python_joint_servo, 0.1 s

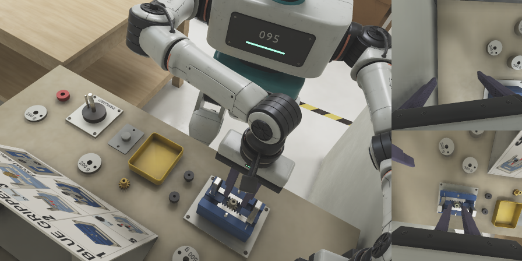R joints 105 -1 -93 66 -74 93 -103, 486 49 109, 0 0 -100, -19 -98 0, 30. L joints 85 15 -46 42 53 -113 17, 626 241 99, 0 0 -100, 0 -100 0, 128. Torso joints 239. Camera 811 6 702, -60 -13 -79, -34 93 10
right.servo_j([1.841, -0.014, -1.628, 1.146, -1.299, 1.629, -1.793])
right.gripper.move(0.030)
left.servo_j([1.484, 0.267, -0.805, 0.736, 0.924, -1.973, 0.300])
left.gripper.move(0.128)
torso.move(0.239)

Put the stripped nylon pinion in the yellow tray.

right.servo_j([1.833, -0.011, -1.633, 1.152, -1.305, 1.620, -1.793])
left.servo_j([1.485, 0.266, -0.806, 0.735, 0.923, -1.973, 0.300])
